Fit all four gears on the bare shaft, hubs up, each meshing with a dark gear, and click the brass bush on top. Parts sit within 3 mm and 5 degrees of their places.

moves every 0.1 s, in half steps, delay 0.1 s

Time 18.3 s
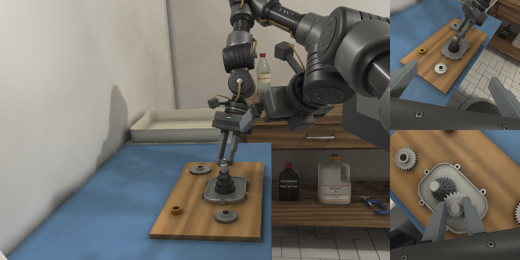C516 R514601514469590468428500569025e540496582 L533553438475556579596506526110e552528323

R500538500
R501530502
R501522502
R500512500
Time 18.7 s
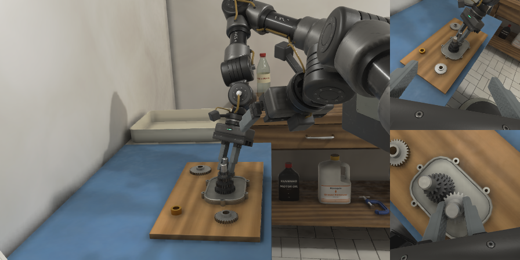C516 R514609514469590468428500569025e538502582 L533553437475556579596506526110e552528323

hold
R500502500
hold
R500502500500498500513
hold
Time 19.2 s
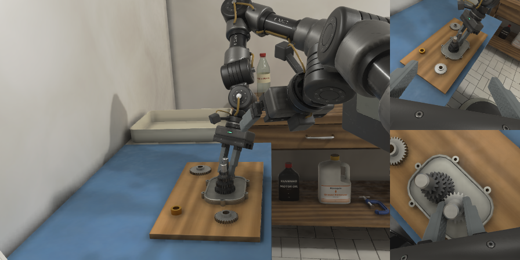C516 R514610514469589468428500569025e537502582 L533553437475556579596507526110e552528323

hold
hold
L500500500500500500460
R500488500 L496510506497500499460
